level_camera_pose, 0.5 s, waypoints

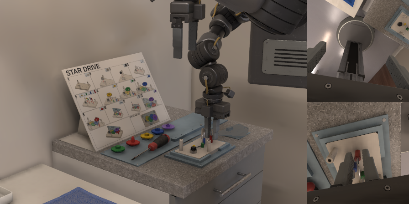R 196 550 1447, 0 100 0, 78 0 -62, 18. L 80 199 1131, 0 100 0, 37 0 93, 110. Camera 593, 0 29 96, 100 0 0
R549638612500600500578500438018 L520550533500600500537500593110

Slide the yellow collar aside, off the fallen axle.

R539627602513598512571499430018
